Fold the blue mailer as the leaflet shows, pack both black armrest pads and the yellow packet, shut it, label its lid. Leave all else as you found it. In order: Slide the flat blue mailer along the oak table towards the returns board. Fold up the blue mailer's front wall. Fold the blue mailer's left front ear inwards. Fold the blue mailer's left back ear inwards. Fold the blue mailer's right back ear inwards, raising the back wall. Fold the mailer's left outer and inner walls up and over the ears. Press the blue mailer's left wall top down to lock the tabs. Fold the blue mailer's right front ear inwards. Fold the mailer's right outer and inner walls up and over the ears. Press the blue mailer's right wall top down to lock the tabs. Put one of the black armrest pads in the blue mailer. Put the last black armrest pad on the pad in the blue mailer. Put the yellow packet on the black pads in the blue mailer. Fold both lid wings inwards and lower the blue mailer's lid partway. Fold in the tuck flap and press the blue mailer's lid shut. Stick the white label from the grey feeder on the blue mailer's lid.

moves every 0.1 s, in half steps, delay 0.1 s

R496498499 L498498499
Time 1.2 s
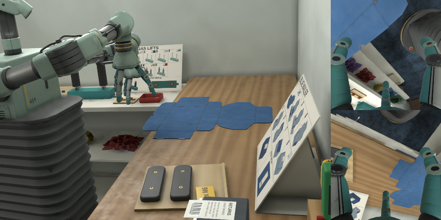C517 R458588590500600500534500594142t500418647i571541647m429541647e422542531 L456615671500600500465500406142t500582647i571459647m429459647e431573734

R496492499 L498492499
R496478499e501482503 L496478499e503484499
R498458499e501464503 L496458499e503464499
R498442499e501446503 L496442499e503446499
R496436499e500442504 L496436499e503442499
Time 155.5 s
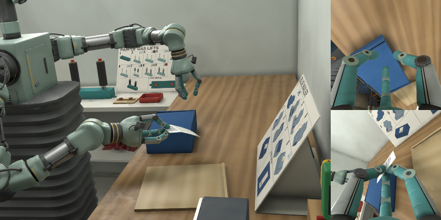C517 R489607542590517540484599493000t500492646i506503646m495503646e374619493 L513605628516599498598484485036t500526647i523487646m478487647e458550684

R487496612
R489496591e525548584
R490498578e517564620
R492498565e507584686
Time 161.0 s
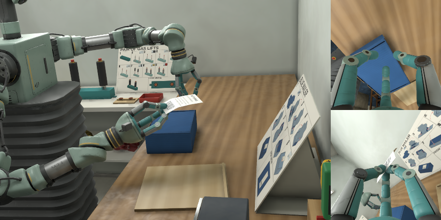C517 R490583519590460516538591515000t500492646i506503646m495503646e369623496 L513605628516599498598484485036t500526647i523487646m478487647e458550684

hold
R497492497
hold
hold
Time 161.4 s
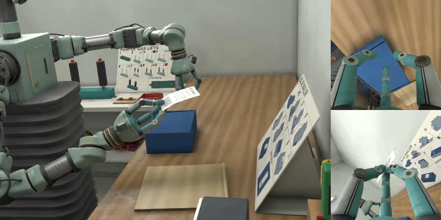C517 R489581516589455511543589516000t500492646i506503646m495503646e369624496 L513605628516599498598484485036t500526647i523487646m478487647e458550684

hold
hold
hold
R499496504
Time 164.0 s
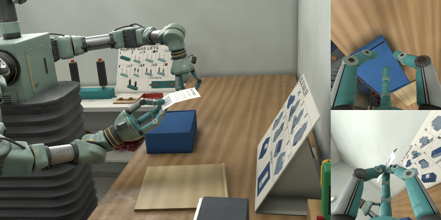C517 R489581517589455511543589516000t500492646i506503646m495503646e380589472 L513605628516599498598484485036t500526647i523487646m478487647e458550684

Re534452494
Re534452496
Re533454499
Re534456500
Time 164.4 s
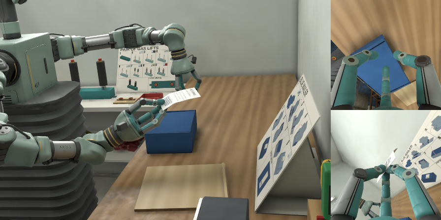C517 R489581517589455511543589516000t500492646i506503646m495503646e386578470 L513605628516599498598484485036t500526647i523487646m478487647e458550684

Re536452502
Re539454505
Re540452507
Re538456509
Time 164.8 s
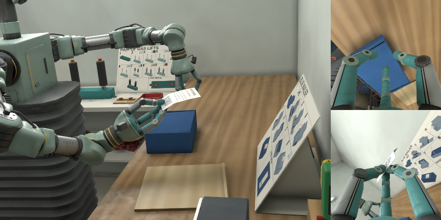C517 R489581517589455511543589516000t500492646i506503646m495503646e391570471 L513605628516599498598484485036t500526647i523487646m478487647e458550684

Re534462511
hold
hold
hold
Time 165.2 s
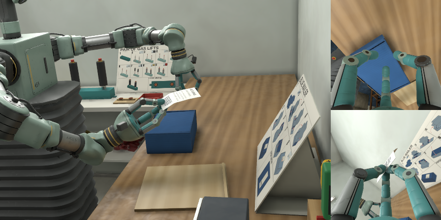C517 R489581517589455511543589516000t500492646i506503646m495503646e395565472 L513605628516599498598484485036t500526647i523487646m478487647e458550684

hold
R494506535500504506500
R491516569498506515500e535508521
R490524599498508521500
R490526605496510522500
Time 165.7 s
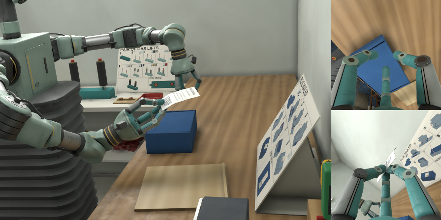C517 R488583523591459509539591515000t500492646i506503646m495503646e399566474 L513605628516599498598484485036t500526647i523487646m478487647e458550684

R490526605496510522500
R489526603496510522500e561536551
R488526601496508522500e563536558
R489526603496508522500e563542565
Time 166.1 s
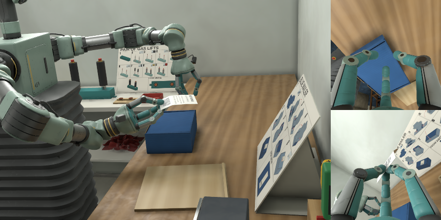C517 R487588541596472504527596511000t500492646i506503646m495503646e409572482 L513605628516599498598484485036t500526647i523487646m478487647e458550684

R489526603496508522500e561548572
R491526603498510521500e559556579
R491526603498510521500e555560586
R491526603496510520500e550562592
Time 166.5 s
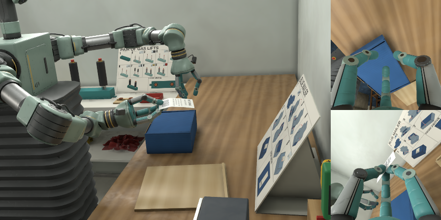C517 R486593558599485499515599508000t500492646i506503646m495503646e419581495 L513605628516599498598484485036t500526647i523487646m478487647e458550684

R489526603496508520500e544564598
R488526601496508522500e537564602
R488526601498508521500e530564608
R490524601498510521500e523562612
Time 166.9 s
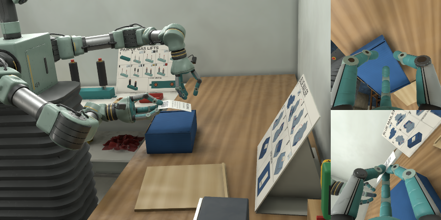C517 R485598573600496495505600505000t500492646i506503646m495503646e424590507 L513605628516599498598484485036t500526647i523487646m478487647e458550684

R490526601496510522500e516560618
R490526601496510522500e511556620
R490526601496510522500
R491524595497508520500
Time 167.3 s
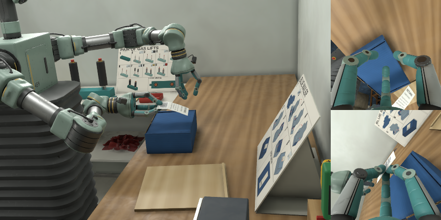C517 R483604593599510488490599503000t500492646i506503646m495503646e427604533 L513605629516599498598484485036t500526647i523487646m478487647e458550684

R491516567498506513500
R493506533500502506500
hold
hold
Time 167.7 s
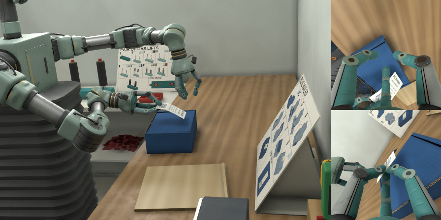C517 R482607603597518485483598503000t500492646i506503646m495503646e426608543 L513605629516599498598484485036t500526647i523487646m478487647e458550684

hold
hold
hold
R498498499
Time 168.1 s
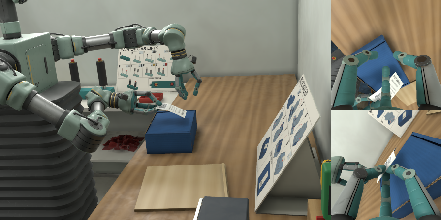C517 R482607603597518485482598503000t500492646i506503646m495503646e426608543 L513605629516599498598484485036t500526647i523487646m478487647e458550684

R497498497
hold
hold
hold
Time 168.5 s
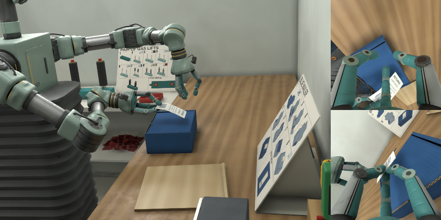C517 R482607603597518485483598503000t500492646i506503646m495503646e426608543 L513605629516599498598484485036t500526647i523487646m478487647e458550684

R499514498 L494502473
R499530498500498500500 L490508447
R499540498501498502500 L485512423
R497538497501498504500 L486512419
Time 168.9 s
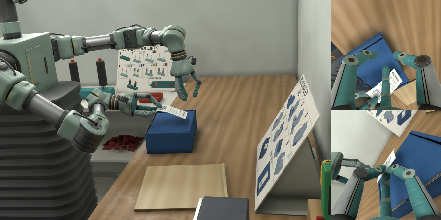C517 R483611603597518486482598503000t500492646i506503646m495503646e426608542 L512606624515599498598484485036t500526647i523487646m478487647e459551681

R493530498501498510500 L484512419
R491522498502498514500 L485514423
R490516501503500518500 L485514423
R492512500503500518500 L486516425
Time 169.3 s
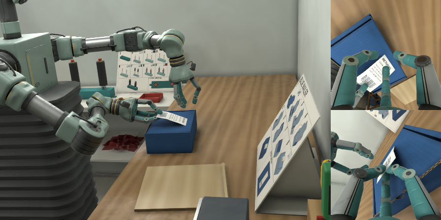C517 R482617603596525487475597504000t500492646i506503646m495503646e425609541 L510609608515599498598484485036t500526647i523487646m478487647e461553668

R492508500502500520500 L489520434
R494506500502500520500e502496501 L490526451
R494506500502500522500 L494532473
R496504501504500520500 L495536489
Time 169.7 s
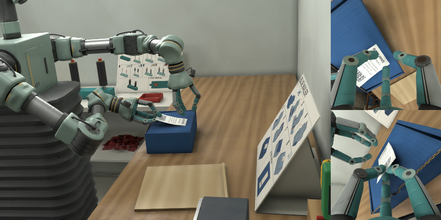C517 R481619603593535487465594505000t500492646i506503646m495503646e424610542 L509613599515599498598484485036t500526647i523487646m478487647e461554661

R496502501502500514500 L498534499
L496528501
L496524499
L498520499
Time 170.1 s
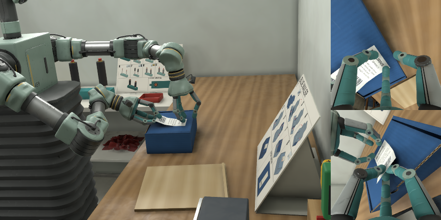C517 R481620603590542488458591506000t500492646i506503646m495503646e424610543 L509620599515599498598484485036t500526647i523487646m478487647e461559660

L498512499
hold
hold
L496506501m499499500
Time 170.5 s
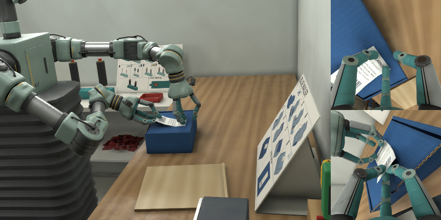C517 R481620603590542488458591506000t500492646i506503646m495503646e424610543 L509621599516599498598484485036t500526647i523487646m478487646e461560659

R498498499501500502500 L488506503
R499498498 L476506505m498499501
L468506505
L464504506m498497501
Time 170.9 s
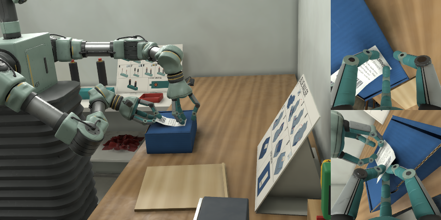C517 R481620603589543488457590506000t500492646i506503646m495503646e424610543 L506621599516599497598484485034t500526647i522489646m478489646e461560661

L464504504i501496502
R500498500501500502500 L464504504m498496502
L464504504i502496502m498496502
L466504506i502495502m498496502e498518513
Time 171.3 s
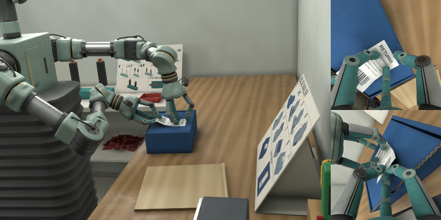C517 R481620603589544488457590506000t500492646i506503646m495503646e424610543 L502621600516599497598484485035t500526647i521489646m477488646e461560664

L475506505i503495501e498514509
L482506503m497495502e499514502
R499496498 Li504494502m497494502
Lm497492502
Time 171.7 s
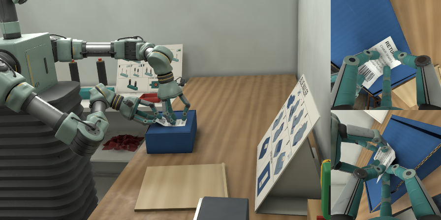C517 R481620603589544488456590506000t500492646i505503646m495503646e424611543 L499621600516599497598484485034t500526647i522489646m478490646e461561666

Li504493502
Rt500511494i486491490m515491490 Lm497492502
Rt500504498i495497497m505497497 Lm497492502
Rt500499500i501500500m499500500 Li504493503m497492502
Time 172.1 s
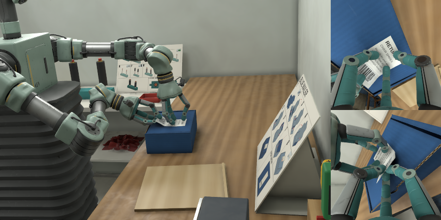C517 R481620603589544488456590506000t500492646i506504646m495504646e424610543 L498621600516599497598484485035t500526647i522487646m478488646e461561666

Rt500498500i502501500m498501500 Lm496492502
Rt500497500i503501500m497501500 Li505494502
Rt500496499i503501499m496501499
Rt500488500i511506500m487507500
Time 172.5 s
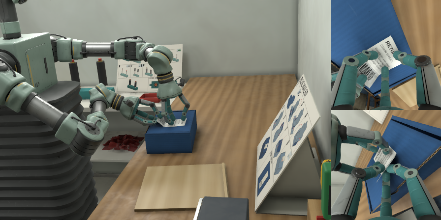C517 R481620603589544488457590506004t500489646i508506646m493505646e424610542 L498621600516599497598484485038t500526647i523485647m477484647e461561666

Rt500482500i521511500m477512499 Lm496497501
Ri522512500m474512500 Li504497502
Ri512506500m474510500 Lm496499501
Ri504502501m478507501 Li500499501m497500501
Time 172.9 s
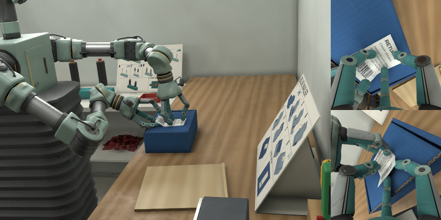C517 R481619602589543487457590506043t500471646i528515646m477515644e424610542 L498620600516599498598484485043t500526647i527484648m476482647e461561666

Ri500501501m483506501 Li499499501m498501501
Ri498501501m492505501 Li498500500m499502500
Rm497504502 Li498500500m499503500
Ri498501500m500503502 Li497500500m499504500
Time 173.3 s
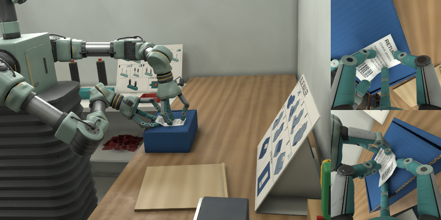C517 R481619603589544488457590506053t500470646i528515647m463517645e424610543 L498621600515599498598485485042t500526647i527484647m475483647e461561666

Ri498501500m502502502 Li496501500m500504500
Ri498501500m504502502 Li496501500
Rm505502502 Li496501500m501502500
Ri498501500m507502502 Li495501500
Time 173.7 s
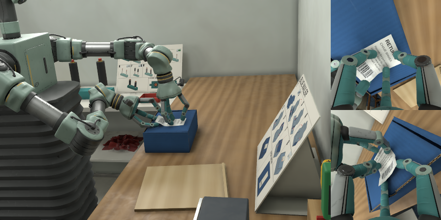C517 R481619603589544488457590506050t500470646i527515647m465516646e424610543 L498621601515599498598485485040t500526647i525485647m475487647e461561666

R499502498m507502501 Lm502501500
Rm508503500 Li495501500
Rm507503500
Li497501500
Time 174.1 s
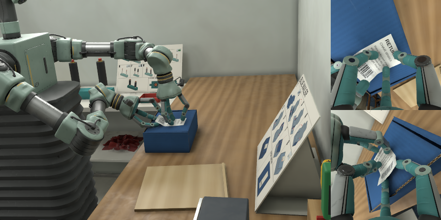C517 R481619603589544488457590506045t500470646i525515647m472515647e424610543 L498621600515599498598485485036t500526647i521487647m477487647e461561666

Rm505503499 Li499500500
R496502499
R485500500i500501500
R474500504m501503500 Li501500500
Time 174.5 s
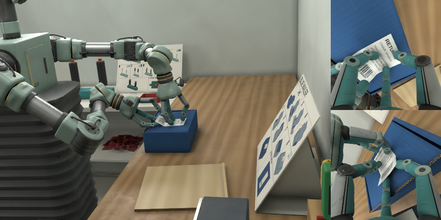C517 R481619603589544488457590506042t500470646i525515646m476515647e424610543 L498621600515599498598485485035t500526647i521487647m477487647e461561666

R464498505m500503500
R460498506m499503500 Lm500500501
R456496507499500504500i501501500m498502500
R454496505502500506500m498500500 L499504502i501499500
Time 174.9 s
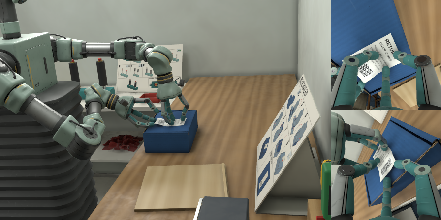C517 R475619604589544488456590506043t500470646i525514646m476517646e420615545 L498621600515599497598485485035t500526647i522487646m478487646e461562666

R458490492505498511500m497499500 L488504503
R466486470510496518500m498499500 L476506505i502499500m499499500
R480480441516494526500m499498500 L466506506
R491478415523492535500e487502427 L462504505i502499501m499496501
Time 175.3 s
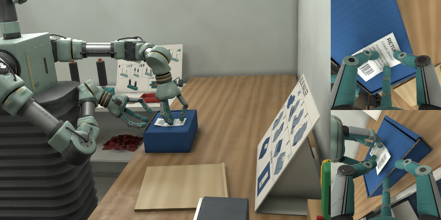C517 R469618601584553492447585509045t500470646i526515646m474516646e414621545 L495621601516599497598484485034t500526647i522489645m478490646e461562668

R499474400528488538500e494486404 L460504506
R504474393528486540500 L462504505i503497502m498495502
R506472394525482541500 L460504506m497495502
R508472393521476542500 L461504508i503496502
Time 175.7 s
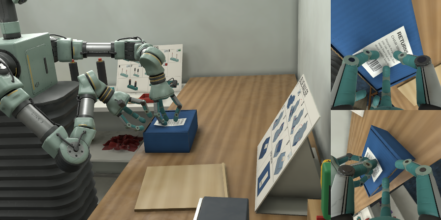C517 R469615583570571508429568517045t500470646i526516646m474515646e413617527 L490621601516599497598484485035t500526647i523489646m479488646e460562671

R509472395514470542500e497436376 L461504508m497495502
R510474395512466540500e490438390 L462504507i502495502m497495502
R513474396508462539500e491440407 L468504505
R515474397507462538500e495436420 L476506505m496495501
